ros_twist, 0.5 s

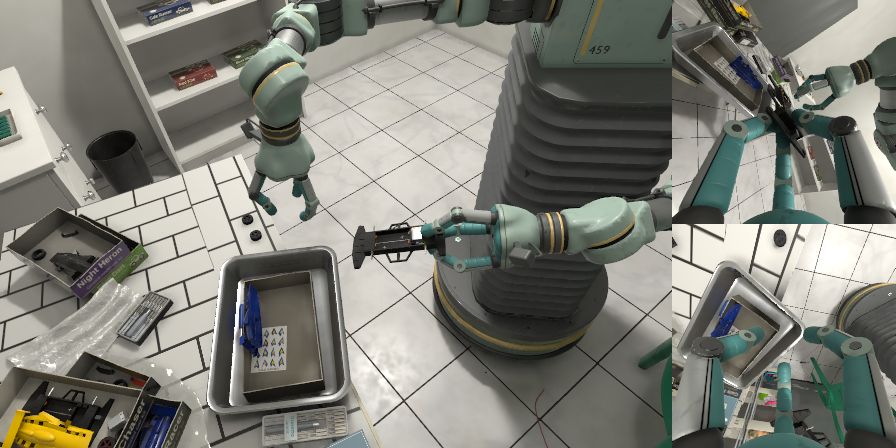R 443 -582 936, 1 -7 -100, -43 90 -6, 51, tips 0 -34 147, 29 17 146, -29 17 147. L 517 -339 954, 4 -99 -15, -2 -15 99, 6, tips 0 18 146, 4 -5 142, -6 -5 141. Camera 948 -372 1468, -65 -17 -74, -16 98 -8

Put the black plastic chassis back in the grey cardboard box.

right_twist: {linear: {x: 0.082, y: 0.139, z: 0.083}, angular: {x: -0.08, y: -0.03, z: -0.61}}
right_gripper: {position: 0.051}
right_thumb: {thumb_x: 0.000, thumb_y: 0.000, thumb_z: 0.000}
right_index: {index_x: 0.000, index_y: 0.000, index_z: 0.000}
right_middle: {middle_x: 0.000, middle_y: 0.000, middle_z: 0.000}
left_twist: {linear: {x: 0.000, y: 0.000, z: 0.000}, angular: {x: 0.00, y: 0.00, z: 0.00}}
left_gripper: {position: 0.000}
left_thumb: {thumb_x: 0.000, thumb_y: 0.000, thumb_z: 0.000}
left_index: {index_x: 0.000, index_y: 0.000, index_z: 0.000}
left_middle: {middle_x: 0.000, middle_y: 0.000, middle_z: 0.000}
